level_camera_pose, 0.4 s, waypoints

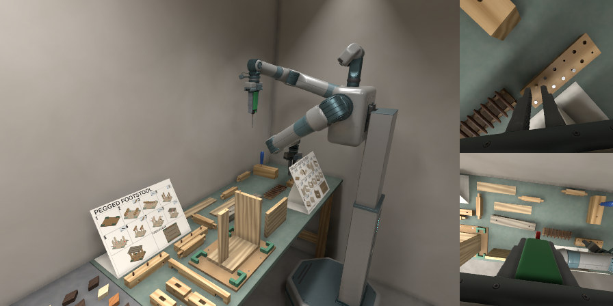R 141 239 1588, -1 100 0, 61 1 79, 42. L 462 735 1805, 0 100 0, 94 0 33, 20. Base. Camera 823, 0 31 95, 100 -1 0
R535560647499600500561501579042 L615684701500600500594500533020 B500500500

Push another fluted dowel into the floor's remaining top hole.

R535560647499600500561501579032 L615694701500600500595500532020
